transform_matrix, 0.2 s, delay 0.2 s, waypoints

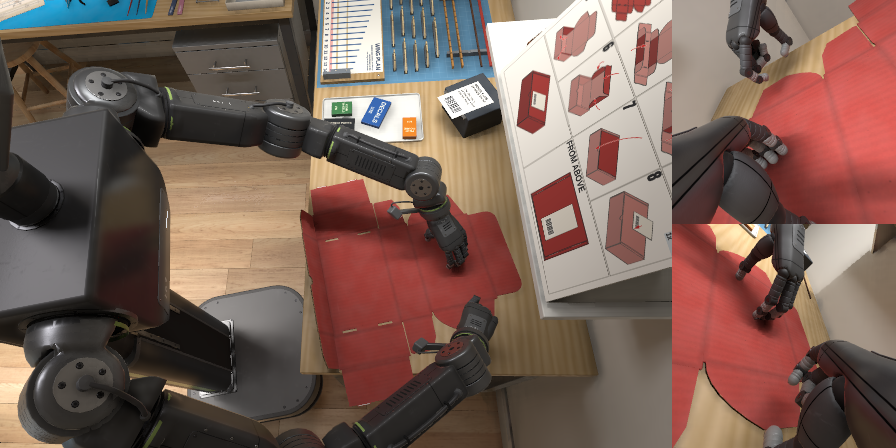R 619 -146 830, 13 4 -99, 57 82 11, 28, tips 13 11 90, 13 67 92, 6 37 62, -8 34 56, -18 33 51. L 609 25 815, -1 0 -100, -43 90 1, 66, tips 12 0 104, 18 -78 105, 3 -78 105, -10 -79 102, -24 -80 90. Base. Camera 409 -300 1723, -2 44 -90, 98 -16 -10
right matrix: -0.813 0.567 0.129 0.619 0.576 0.816 0.042 -0.146 -0.081 0.108 -0.991 0.830; gripper: 0.028; thumb: 0.013 0.011 0.090; index: 0.013 0.067 0.092; middle: 0.006 0.037 0.062; ring: -0.008 0.034 0.056; little: -0.018 0.033 0.051
left matrix: -0.904 -0.428 -0.009 0.609 -0.428 0.904 0.004 0.025 0.006 0.007 -1.000 0.815; gripper: 0.066; thumb: 0.012 0.000 0.104; index: 0.018 -0.078 0.105; middle: 0.003 -0.078 0.105; ring: -0.010 -0.079 0.102; little: -0.024 -0.080 0.090
base: 0.000 0.000 0.000

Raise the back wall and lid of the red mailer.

right matrix: -0.815 0.569 0.112 0.637 0.573 0.819 0.007 -0.151 -0.088 0.070 -0.994 0.814; gripper: 0.027; thumb: 0.012 0.011 0.090; middle: 0.006 0.037 0.063; ring: -0.008 0.034 0.055; little: -0.018 0.033 0.050
left matrix: -0.904 -0.428 -0.005 0.608 -0.428 0.904 0.008 0.027 0.001 0.009 -1.000 0.805; gripper: 0.065; ring: -0.010 -0.080 0.102
